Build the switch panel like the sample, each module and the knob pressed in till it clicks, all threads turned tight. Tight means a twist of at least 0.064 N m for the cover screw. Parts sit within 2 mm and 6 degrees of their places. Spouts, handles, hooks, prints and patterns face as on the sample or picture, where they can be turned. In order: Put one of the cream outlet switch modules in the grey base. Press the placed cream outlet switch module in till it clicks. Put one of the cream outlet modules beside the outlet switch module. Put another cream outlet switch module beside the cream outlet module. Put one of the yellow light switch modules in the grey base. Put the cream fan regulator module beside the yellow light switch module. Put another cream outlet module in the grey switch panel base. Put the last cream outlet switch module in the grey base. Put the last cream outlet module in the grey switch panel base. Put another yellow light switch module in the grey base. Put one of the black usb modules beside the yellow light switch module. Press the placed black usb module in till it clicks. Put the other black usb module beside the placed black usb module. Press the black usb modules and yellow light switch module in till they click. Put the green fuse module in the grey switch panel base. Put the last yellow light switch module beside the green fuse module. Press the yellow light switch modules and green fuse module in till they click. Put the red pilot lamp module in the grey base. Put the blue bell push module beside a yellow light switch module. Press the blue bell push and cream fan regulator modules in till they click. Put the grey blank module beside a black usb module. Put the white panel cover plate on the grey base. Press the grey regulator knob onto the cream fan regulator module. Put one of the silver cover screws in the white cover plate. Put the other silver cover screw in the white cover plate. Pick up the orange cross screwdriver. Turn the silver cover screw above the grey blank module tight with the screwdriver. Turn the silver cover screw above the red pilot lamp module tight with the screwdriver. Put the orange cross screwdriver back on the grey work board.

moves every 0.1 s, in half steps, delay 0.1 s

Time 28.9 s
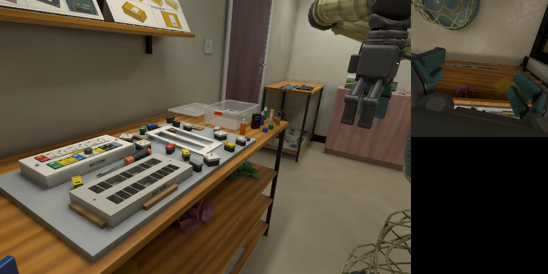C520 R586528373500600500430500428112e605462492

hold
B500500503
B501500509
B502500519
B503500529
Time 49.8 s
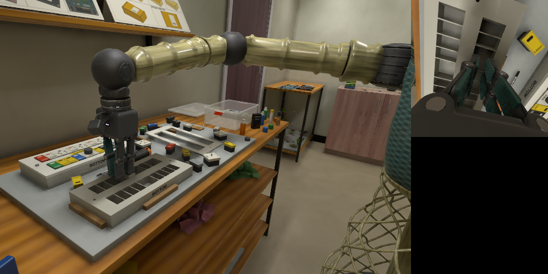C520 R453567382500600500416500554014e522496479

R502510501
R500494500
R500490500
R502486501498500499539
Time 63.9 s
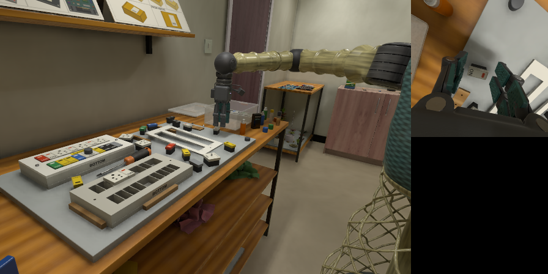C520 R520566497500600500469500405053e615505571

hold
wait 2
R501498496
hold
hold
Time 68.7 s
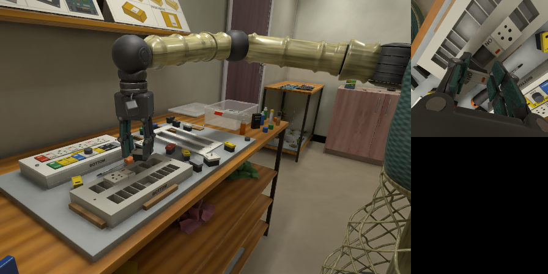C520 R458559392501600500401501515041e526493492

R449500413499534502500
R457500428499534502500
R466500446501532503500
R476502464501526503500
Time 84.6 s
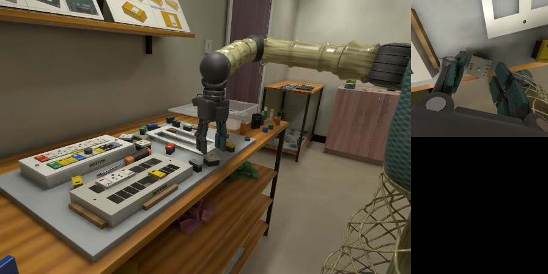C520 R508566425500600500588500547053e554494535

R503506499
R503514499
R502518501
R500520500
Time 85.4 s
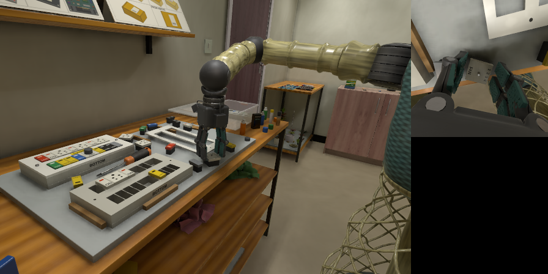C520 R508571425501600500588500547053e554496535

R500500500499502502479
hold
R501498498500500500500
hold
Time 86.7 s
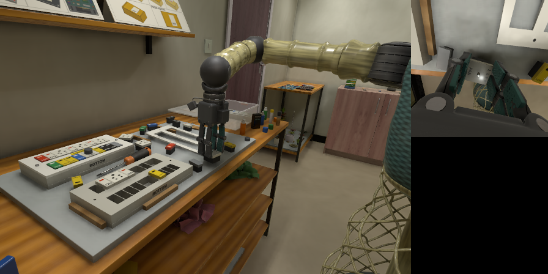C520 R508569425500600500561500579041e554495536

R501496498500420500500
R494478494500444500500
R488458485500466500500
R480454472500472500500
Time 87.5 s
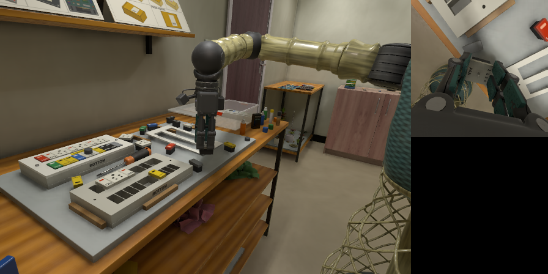C520 R501559416501600500484500599041e547491527

R447500433499466502500
R447502433499464502500
R446500435499464502500
R445500437499466502500
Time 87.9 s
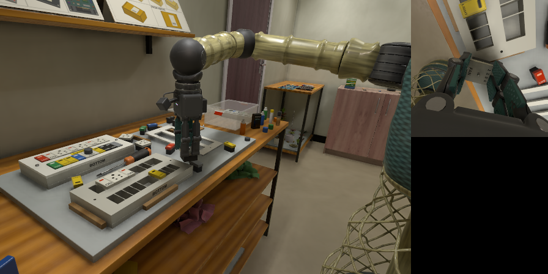C520 R489559402501600500458500591041e537490512

R445500437499466502500e466508433
R447500438499466502500
R449500438499466502500
R457500447499466502500
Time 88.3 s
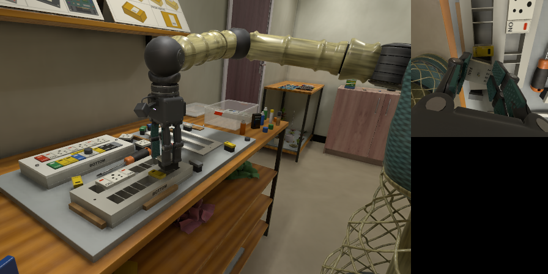C520 R478559388501600500435500576041e529491497

R465500459499466502500
R476504473499472502500
R487508483500480500500
R494506492500488500500
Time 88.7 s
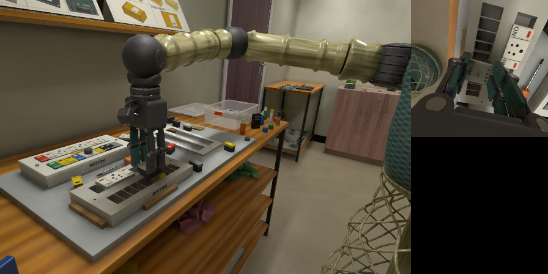C520 R470560379500600500419500558041e525491486

hold
hold
R502504501
R499508502500498500500
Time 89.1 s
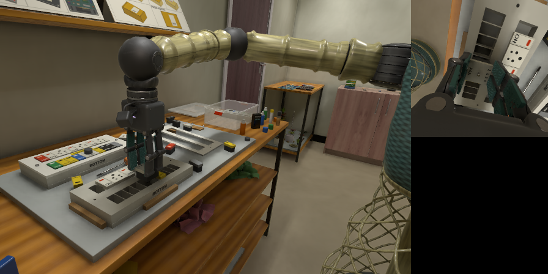C520 R469560378500600500416500554041e524492484

R500512500
R500512500
R503516499
R502518501
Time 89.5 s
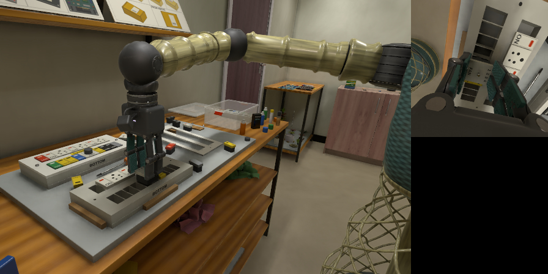C520 R469563378500600500415500553041e524493484

R500514500
hold
hold
hold
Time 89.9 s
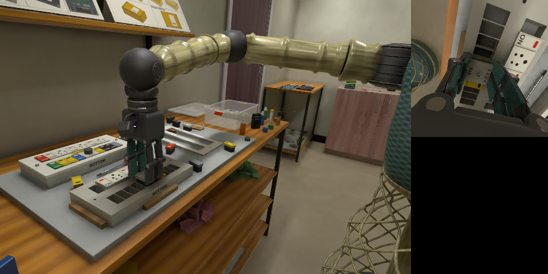C520 R469566378500600500415500553041e524494484

R500510500
R500522500
R500528500e499522502
R500526500e499522502
R500528500e499516497
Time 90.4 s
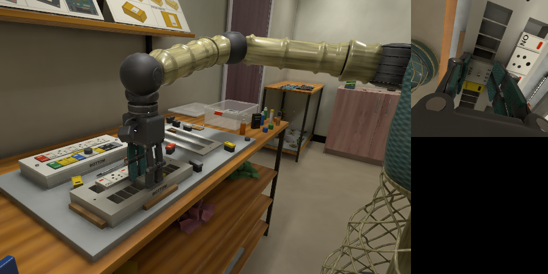C520 R469568378499600500415500553041e524496485

Re499512497
hold
hold
R500514500
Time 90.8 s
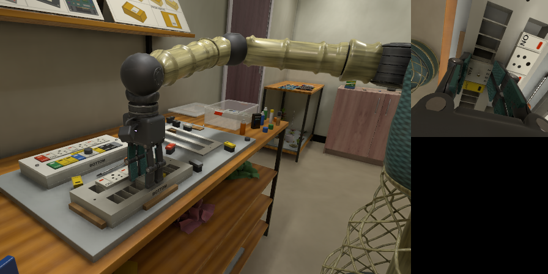C520 R469568378500600500415500553041e524497484

R500500500500500500510
R502498501501500498507
hold
hold
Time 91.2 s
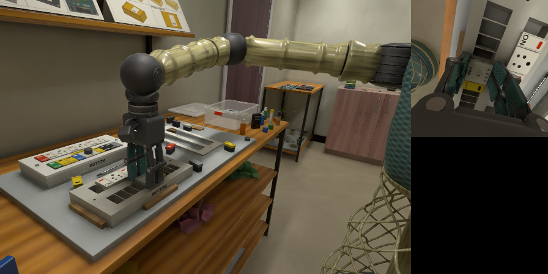C520 R469568378500600500415500553048e524496485

R501496498
R500486500
R500478500
R500474500
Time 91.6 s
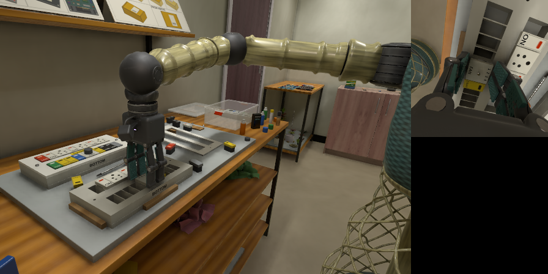C520 R469567378500600500415500553048e524496484

R500478500500502500505
R495488509500506500500
R491498520500512500500
R484500541500520500500
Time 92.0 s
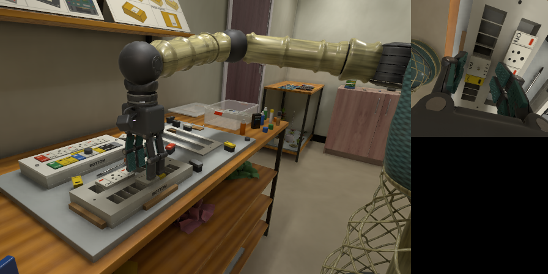C520 R468562379500600500416500555053e524494485

R475500561500528500500
R467500579500530500500
R461500590502530501500
R457498595502528501500e521506549
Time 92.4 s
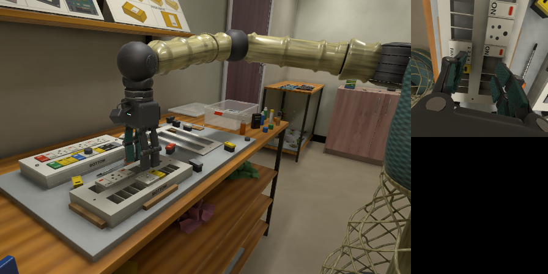C520 R463563391500600500428501569053e527493493

R459498596500528500500
R461500596500530500500
R460498594502530501500
R460500594502528501500
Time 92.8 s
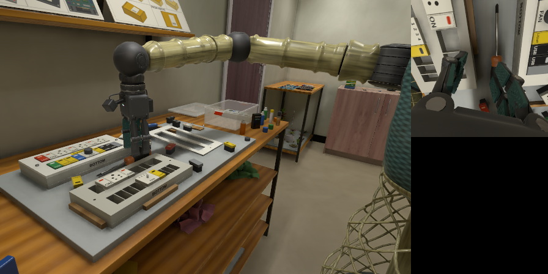C520 R453562412500600499445501584053e532494504

R459500596500528500500
R459500596500528500500e517508531
R459498596501530503500e516508529
R460498592501530503500e511508523
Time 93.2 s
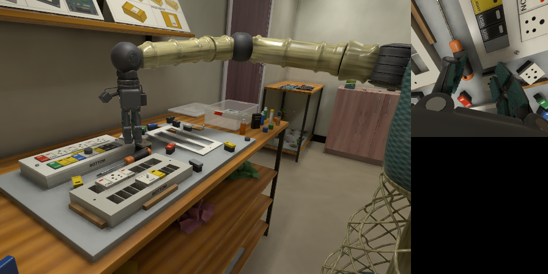C520 R444563434501600499465501594053e536495511

R461500588502528501500
R468510576502528501500
R476520557502528501500
R485516539502522501500
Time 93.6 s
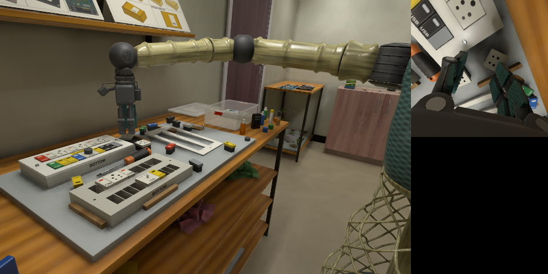C520 R436563453500600500487500599053e538496515

R490510522502516501500
R497504509499510502500
hold
hold
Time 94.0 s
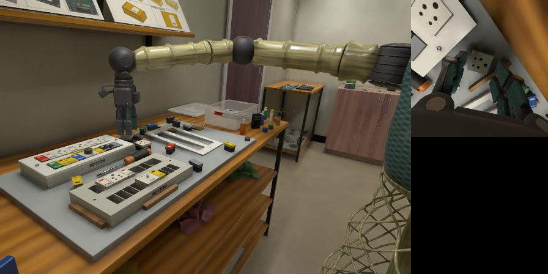C520 R433566459500600500500500600053e539497516

hold
hold
hold
R501498496
hold
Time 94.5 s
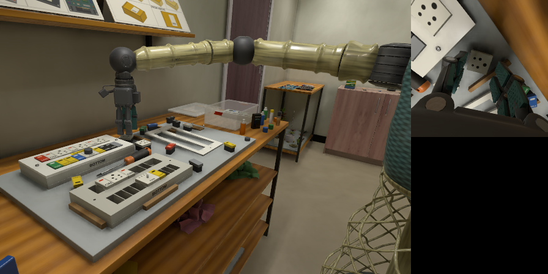C520 R433566459500600499500501600053e539497516

hold
R501498498
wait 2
R501504498
R501510496
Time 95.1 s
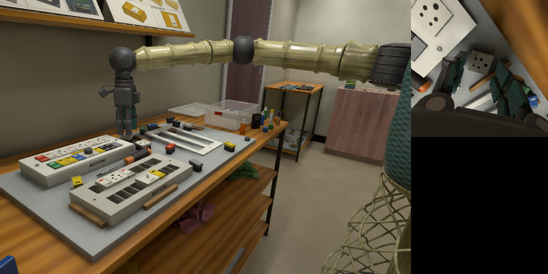C520 R433566458500600499500501600053e539497516

R503518497
R503518499
R502514501
R501510498
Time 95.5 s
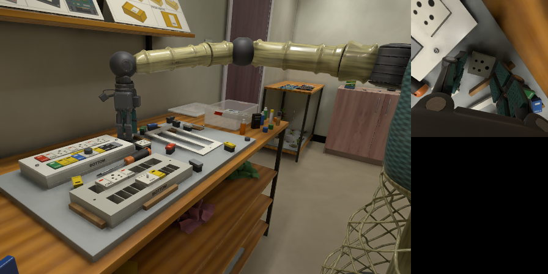C520 R433570458500600499500501600053e539498516

hold
hold
R502498501502500501479
hold
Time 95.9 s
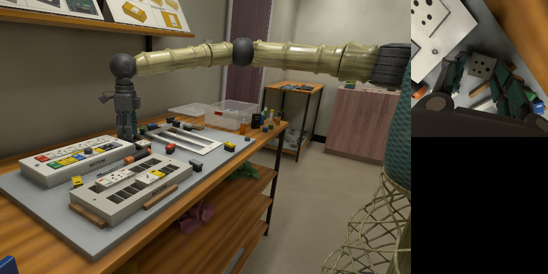C520 R433571458500600500500500600053e538499516

hold
R501500498
hold
hold
R501488498
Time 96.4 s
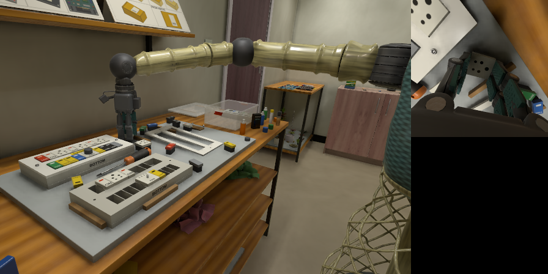C520 R433571458500600500500500600041e538498516

R501474496500498500500
R503458491500492500500
R509448480500486500500
R515454461501478498500
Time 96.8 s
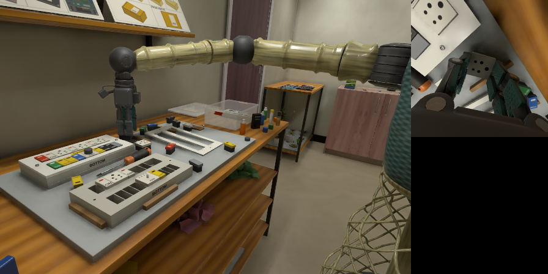C520 R434565457500600500496500600041e539496516

R523468445501470498500
R528482425500466500500e492500487
R533492414498466499500e487504481
R537498409498468499500
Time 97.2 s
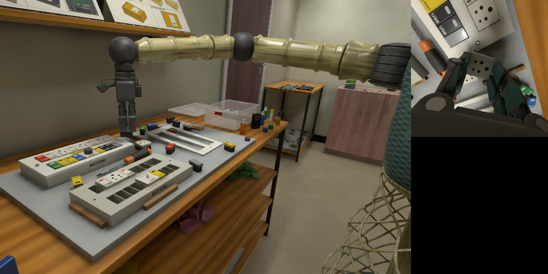C520 R439559443500600500473500596041e538494514

R535498409500468500500
R537498411500468500500
R537500411499468497500
R537500411499468497500
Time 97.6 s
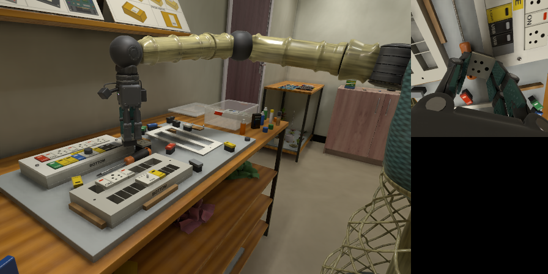C520 R447559424500600500451500587041e534493508

R535500409500466500500e483502464
R534498412500466500500e481504462
R535498415498468499500e480504459
R528498429498468499500
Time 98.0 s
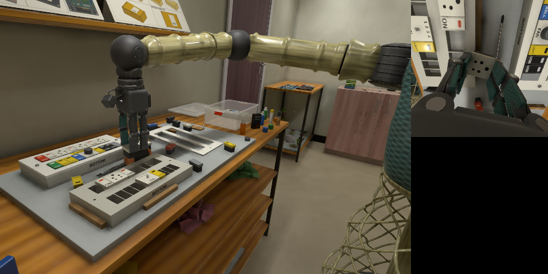C520 R455559405500600500430500572041e530493500

R523500445500468500500
R515504463500474500500
R508508475498482499500
R503506491498490499500
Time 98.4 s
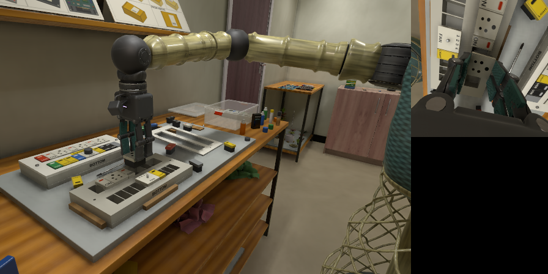C520 R459560394500600500417500555041e527493493

hold
hold
hold
hold
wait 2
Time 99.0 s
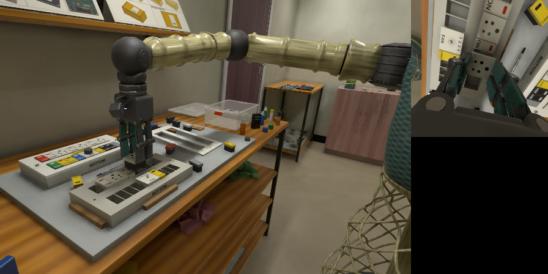C520 R459560393500600500415500553041e527493493

R502500501
hold
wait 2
R501504498
R501508498
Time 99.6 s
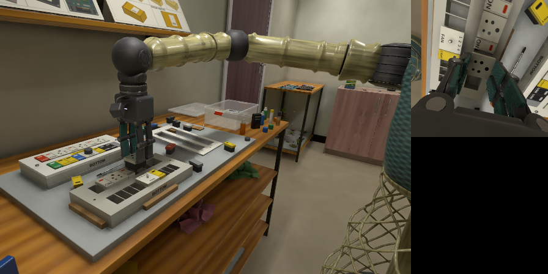C520 R460560393500600500415500553041e527493493

R500510500
R500512500
R501516498
R501518498
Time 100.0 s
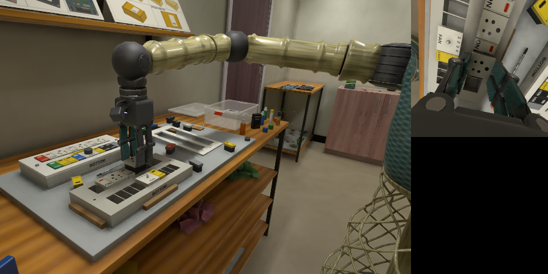C520 R459563393500600500415500553041e527494493

R502512501
hold
hold
R500510500
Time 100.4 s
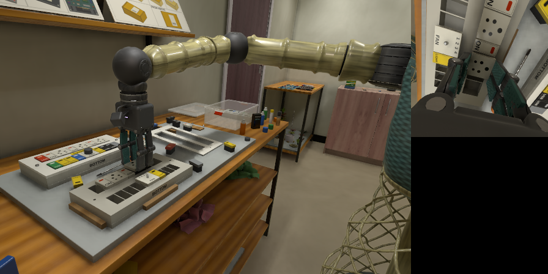C520 R460565393500600499415500553041e527495493

R500522500
R500528500
R502528501502502501500
R502528501
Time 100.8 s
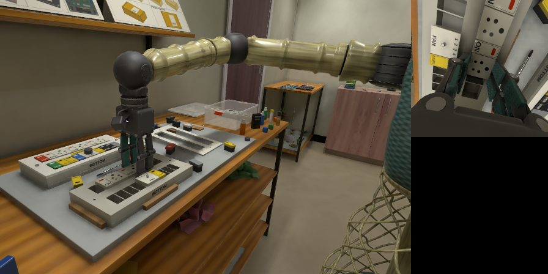C520 R460568393499600500415499553041e527496493

hold
hold
R500514500
R500502500501502498510
